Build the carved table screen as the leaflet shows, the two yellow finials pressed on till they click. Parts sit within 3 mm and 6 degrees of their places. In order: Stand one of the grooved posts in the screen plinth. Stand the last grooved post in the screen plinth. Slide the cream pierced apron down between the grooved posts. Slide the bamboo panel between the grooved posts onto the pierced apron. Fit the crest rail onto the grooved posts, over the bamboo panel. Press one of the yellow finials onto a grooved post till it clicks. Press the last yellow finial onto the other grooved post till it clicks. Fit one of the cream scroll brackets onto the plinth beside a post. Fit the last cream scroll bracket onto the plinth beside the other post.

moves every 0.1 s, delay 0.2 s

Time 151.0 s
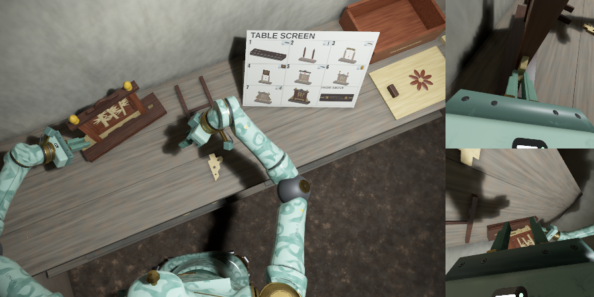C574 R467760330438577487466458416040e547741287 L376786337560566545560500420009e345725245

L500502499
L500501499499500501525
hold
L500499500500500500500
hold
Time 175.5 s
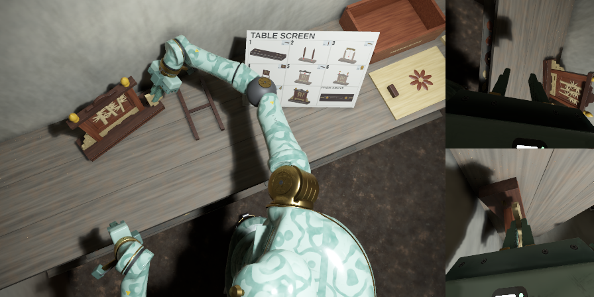C574 R435777373449575458563500423009e526736360 L418757258452582532471450582040e447737173

R514493491
R520486485
R522479479
R523471473
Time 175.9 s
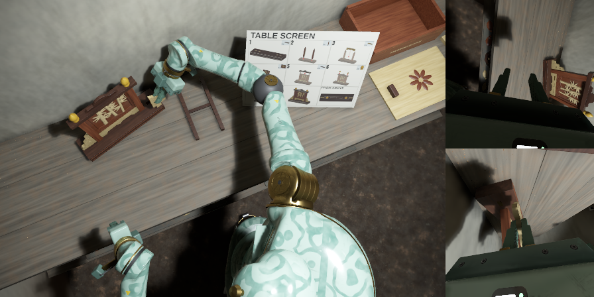C574 R440774370449576459563500422009e534733362 L418757258452582532471450582040e447738173

R522466470
R519468472
R515474477
R508485487
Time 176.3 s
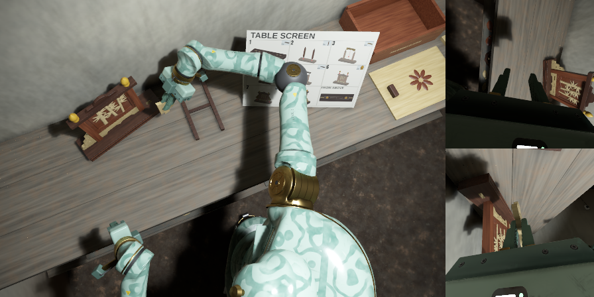C574 R449761357449576459563501422009e548717364 L418757258452582532471450582040e447737173

hold
R500499500
hold
hold
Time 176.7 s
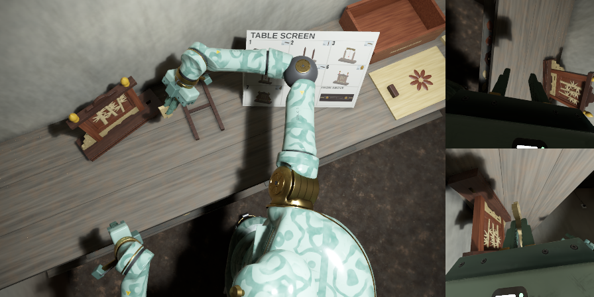C574 R451757354449576458563500423009e550712363 L418757258452582532471450582040e447738173

B501502496
B503507488
B505512480
B508516473
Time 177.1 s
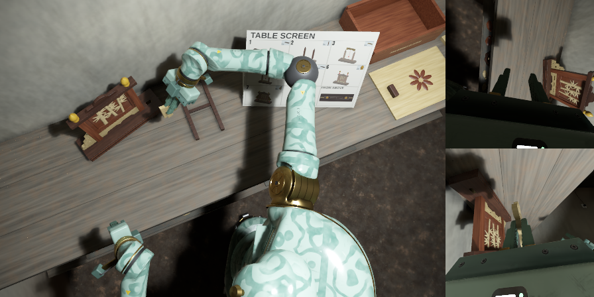C574 R453757355449575459562500422009e552712362 L417757259452582533472450582040e446737174

B510520465
B512525457
B514529450
B516532445
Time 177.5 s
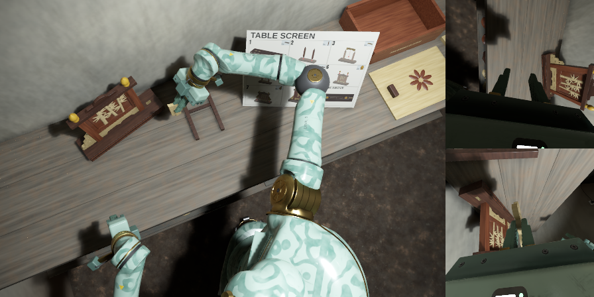C574 R462757357445575465554500416009e561712354 L416757265456582538481450585040e435738177

B518535439
B519538434
B521541429
B522542425
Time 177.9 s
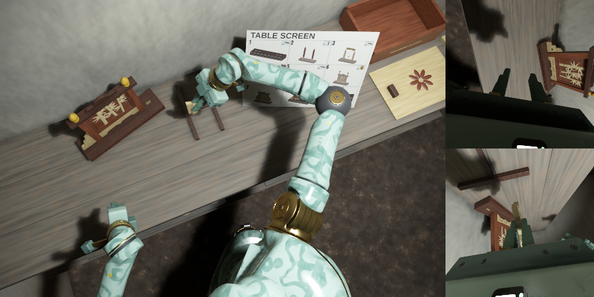C574 R477757357439575476537500407009e574712336 L416757276464582545497450587040e418737186

B523543423
B524545422
B524546420
B524546419
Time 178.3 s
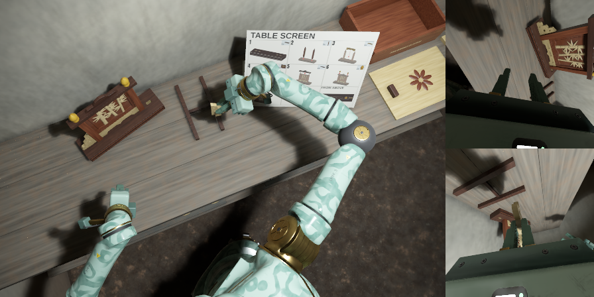C574 R497757354435575491514500401009e586712311 L418757290476582553518450585040e399737202

B524545420
B524545421
B524544423
B522542427
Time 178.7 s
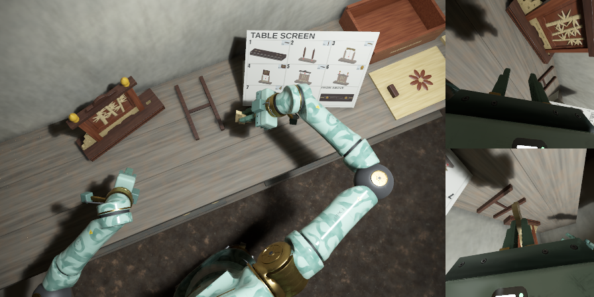C574 R517757346435575507489500401009e592712282 L424757303490582557538450578040e384737223

B520540430
B519538434
B518535439
B516531446
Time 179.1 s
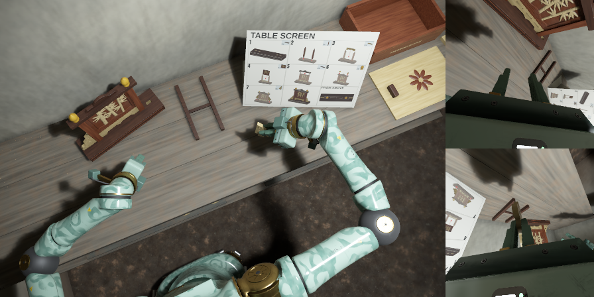C574 R532757335438575522467500406009e591712256 L432757313502582558554450568040e375737244

B514528452
B512524458
B509520466
B507515474
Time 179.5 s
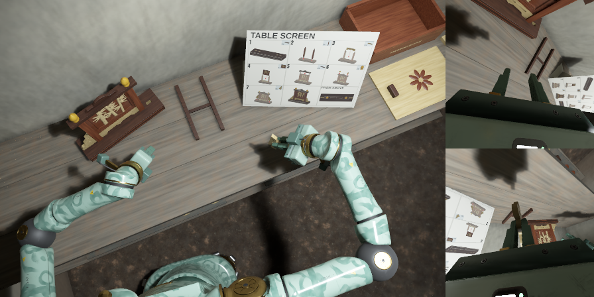C574 R540757326442576531453500412009e587712238 L438757320511582557564450559040e372737260

B505511481
B503506489
hold
hold
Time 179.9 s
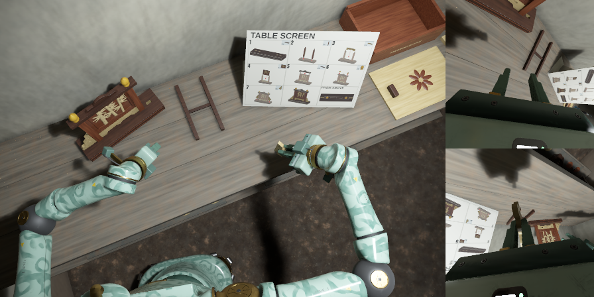C574 R543757322444576534448500415009e585712231 L441757322515582556567450555040e371737266

L487504496497494494500
L473509492493488488500
L461512489490484483500
L456514488489481480500
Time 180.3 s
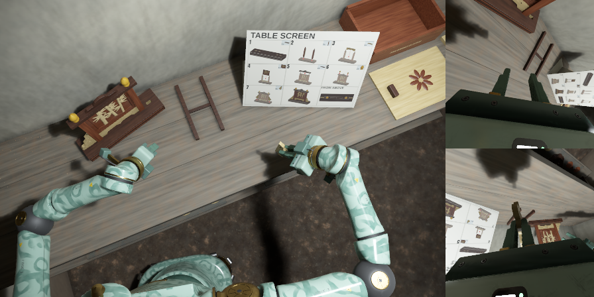C574 R544757322444575534448500415009e585713231 L435759320517583553557447563040e365740263

L453515487488480479500
L452515487487480479500
L453516487487479479500
L453516487488479479500e465515458
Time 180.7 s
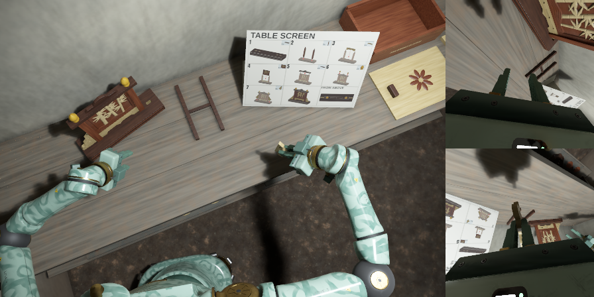C574 R543757322444575534448500415009e585712231 L415765314529584546518448584040e346747250

L453515488488479479500e468513456
L453515488488480479500
L452515488487480479500
L452515489487479479534
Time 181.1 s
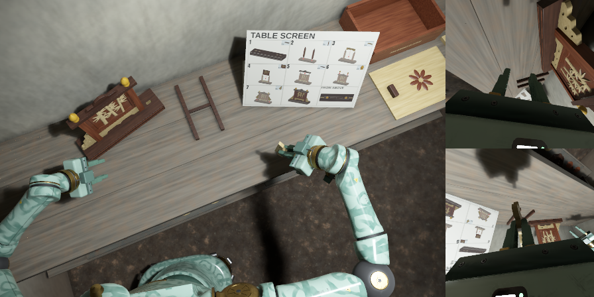C574 R543757322444575534448500415009e585713231 L394772309542580543474466590040e331752230

L457515495489481480500
L464515503491484483540
L477517518493489489536
L489518533496493494500
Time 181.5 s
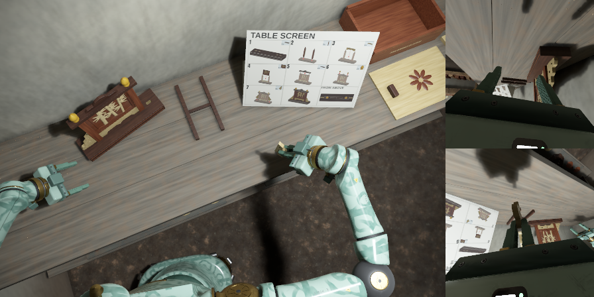C574 R543757322444575534448500415009e585712231 L375779306553572544442493581094e323752215

L499518545
L505517549
L507514542500500501500
L506510531
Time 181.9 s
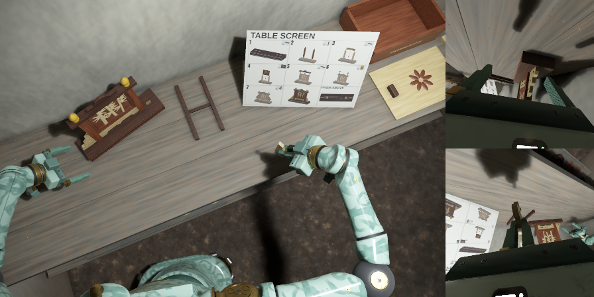C574 R543757322444576534448500415009e585712231 L372787324555570545437500578110e333757229

L504505518
L502502507
L501500502
hold
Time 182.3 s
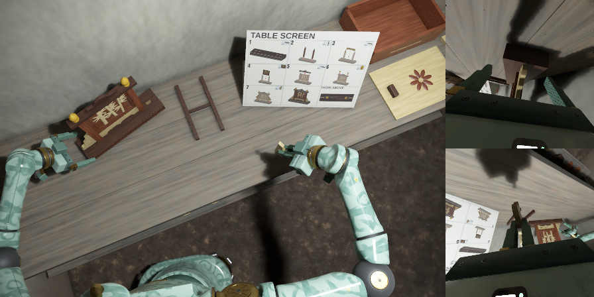C574 R543757322444576534448500415009e585712231 L373790333555571545437501577110e339757237

hold
hold
hold
hold
hold
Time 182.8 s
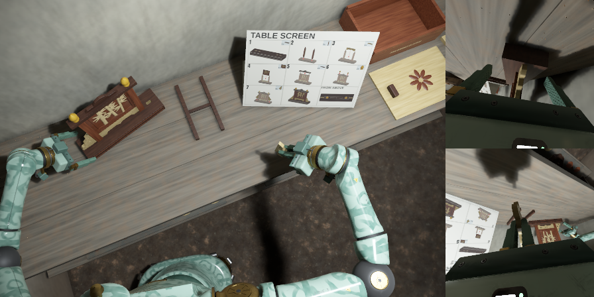C574 R543757322444576534448500415009e585713231 L373790333555571545437500577110e339757237

L501506501
L503512503
L504516505500499500500
L503517506
L503515504500499500500
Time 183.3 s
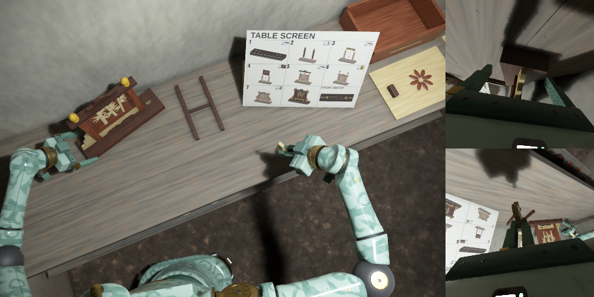C574 R543757322444576534448500415009e585713231 L374795335554571545436500577110e342759238

L503511503
L503506502
L501502501
L500501500
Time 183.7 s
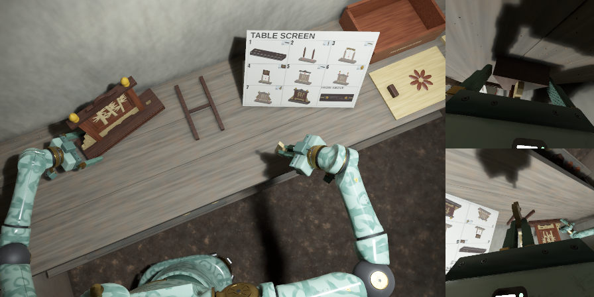C574 R543757322444576534448500415009e585713231 L376800337554571545436500577110e345761240

hold
hold
L501499500500500500460
L500499500500500500460
L500499499500500500460
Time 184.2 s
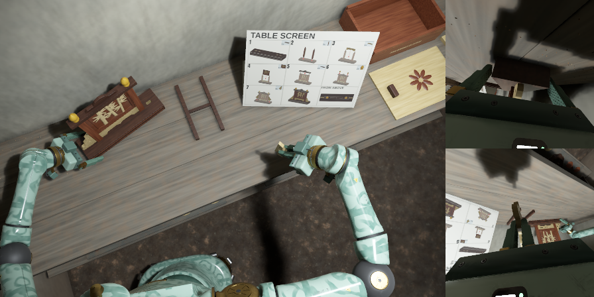C574 R543757322444576534448500415009e585713231 L376800337554571545436500576110e345761240

L500499499500500500490
L500499499500500500490
L500499499500500500490
hold
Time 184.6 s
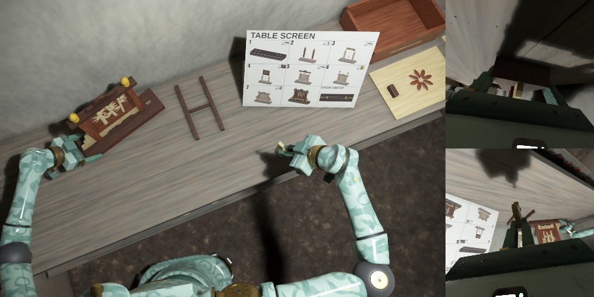C574 R543757322444576534448500415009e585713231 L376800337554571545435500576090e345761240

hold
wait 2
L499499496500501500500
L498499493500502500500
L497499489500503500500
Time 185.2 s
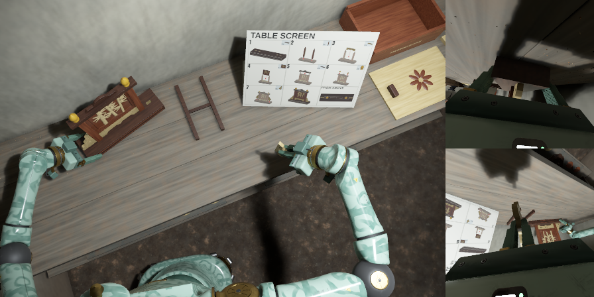C574 R543757322444576534448500415009e585713231 L376800337554571545435500576090e345761239

L497499487500505500500
L497499488500505500500
L498499490500504500500
L499499493
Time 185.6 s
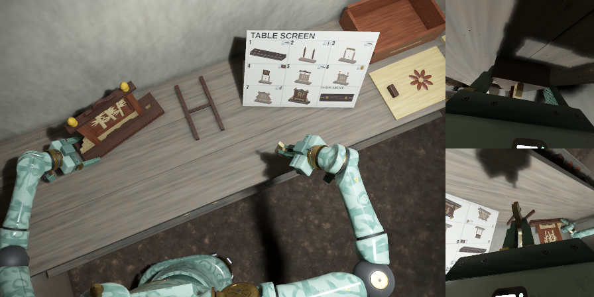C574 R543757322444576534448500415009e585713231 L375800333555571544438500579090e342761237

L499499495
hold
hold
L500499495500504500500
L501499492500505500500
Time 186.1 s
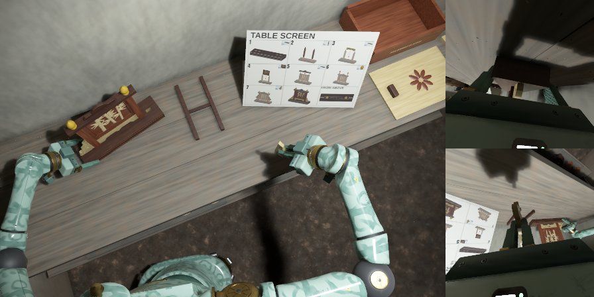C574 R543757322444576534448500415009e585713231 L374800332556571543439500579090e341761236

L501499492500505500500
L501500495
L501500497500503500500
hold
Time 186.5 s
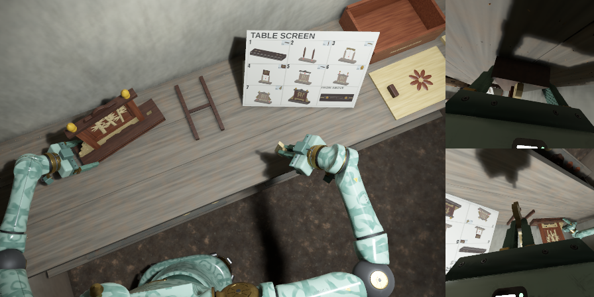C574 R543757322444576534448500415009e585713231 L374800330557571541442500581090e341761235

hold
L500499499500500500500
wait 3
L500499499500500500520
hold
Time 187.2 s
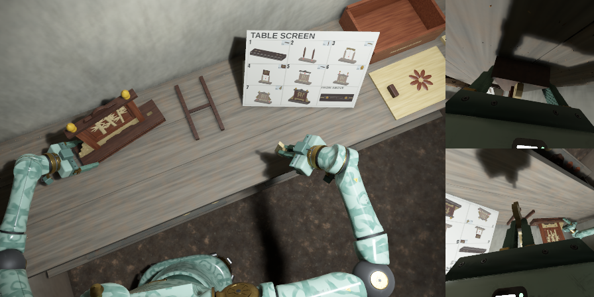C574 R543757322444576534448500415009e585713231 L374800330557571541442500581090e341761235

hold
hold
L499497499500501500500
L496491496500502500500
L493484493500502500500
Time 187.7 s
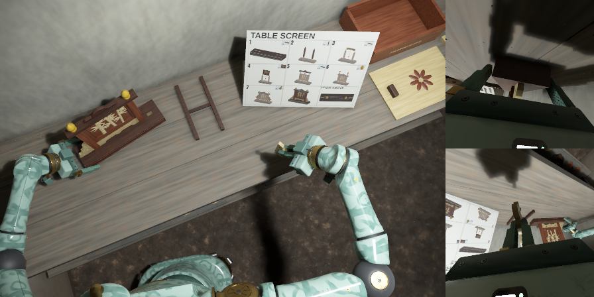C574 R543757322444576534448500415009e585713231 L374800329557571541442500581110e341761235

L489478491
L488477492
L490479493
L493485494
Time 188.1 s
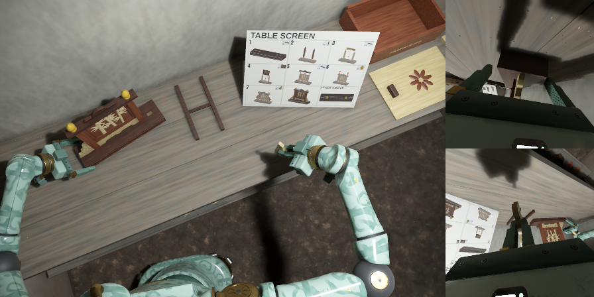C574 R543757322444576534448500415009e585713231 L371793326558571540443500582110e336758232

L496493497
hold
hold
hold
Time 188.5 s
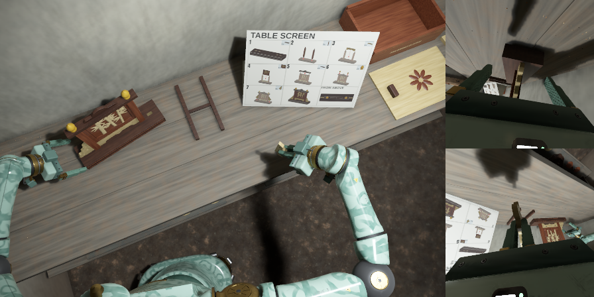C574 R543757322444576534448500415009e585713231 L368787325558571540443500582110e334756231

B499498504
B498494512
B497488522
B496483531
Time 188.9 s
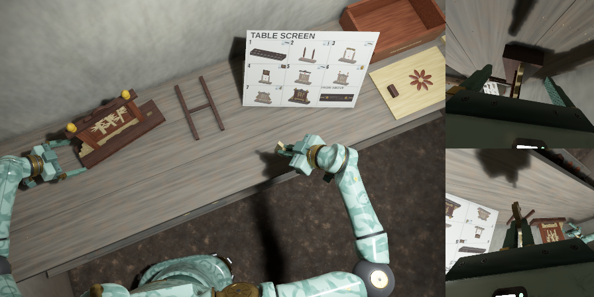C574 R542757323444576533449500414009e585712233 L367788323558571541442500582110e334756229

B495478540
B494474548
B493470556
B493466562
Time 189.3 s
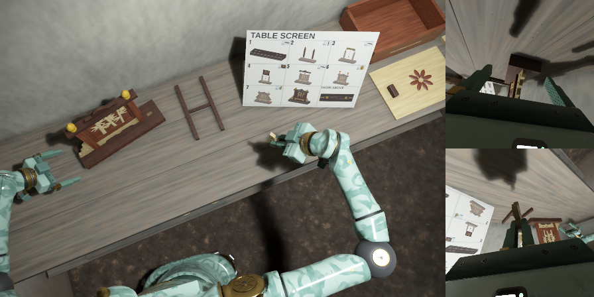C574 R534757332440576526460500408009e588713249 L360788312552571547433500574110e339756214

B492463567
B492461571
B491459576
B491458577
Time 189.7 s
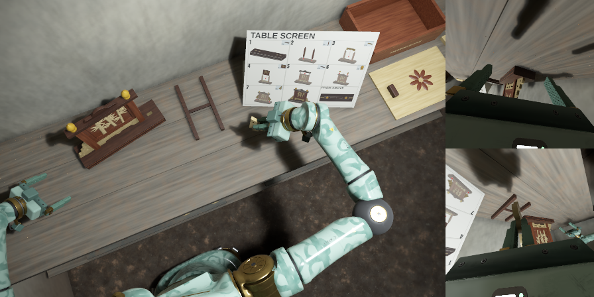C574 R519757346436576513480500402009e588713275 L353787290541571557419500559110e352756190

B491457578
B492457578
B492458576
B492459574
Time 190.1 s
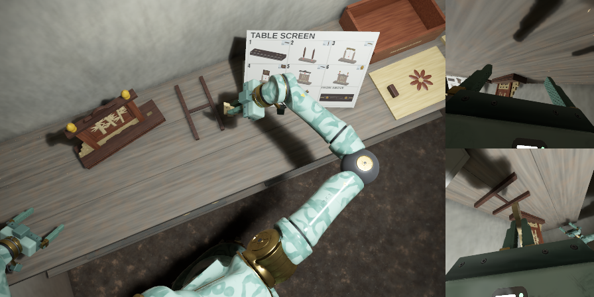C574 R497757358434576497504500400009e582713305 L350787263526571565407500537110e373756166

B492462570
B492466563
B493469557
B494472551
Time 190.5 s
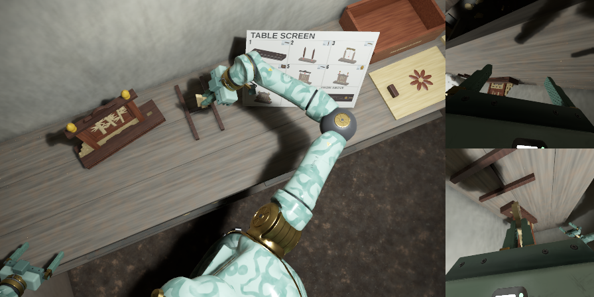C574 R476757364437576483525500403009e570713331 L352787240512571569401500516110e396756150

B495477543
B495482534
B496486526
B498492516
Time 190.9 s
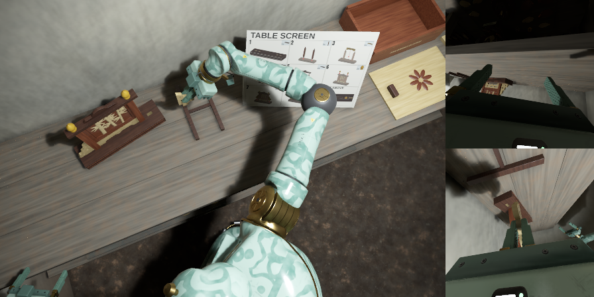C574 R462757365440576475538500408009e559713345 L357787225502571570400500503110e412756142

B499497506
hold
hold
hold
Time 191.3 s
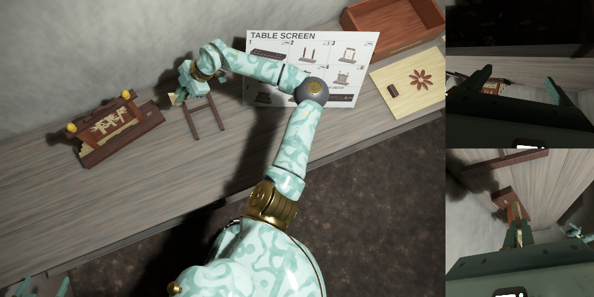C574 R459757365440576473541500409009e557713348 L358788222500571570400500500110e415756141

hold
hold
hold
R490508501500498500500
R478517502500495500500
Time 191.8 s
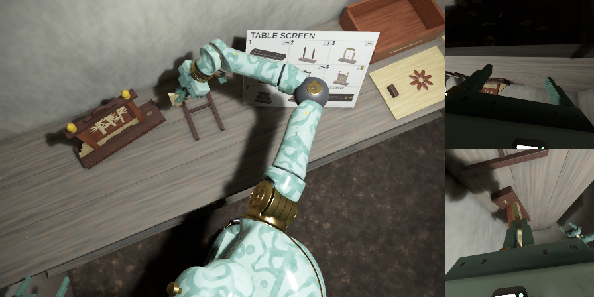C574 R459757365440576473541500409009e557713348 L358787222500571570400500500110e415756141

R469524504500493500500
R464526505501493500500
R463527504501492500500
R466525503501492500500
